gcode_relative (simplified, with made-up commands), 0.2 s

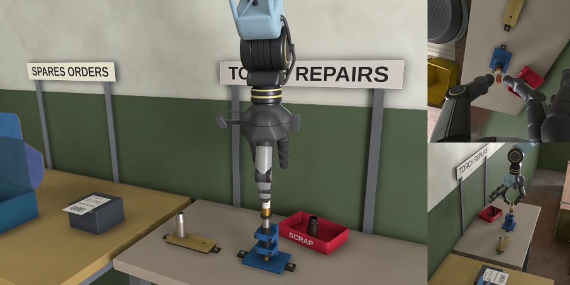R 701 194 175, 0 -1 -100, 76 65 0, 18, tips 0 -22 176, 30 124 157, 0 20 178, -30 125 157. Camera 204 -315 456, 57 79 -25, 81 -59 -3

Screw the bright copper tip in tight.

G91 G1 X-0.7 Y0.6 Z-0.6 A0.3 B0.1 C21.1 S18.1
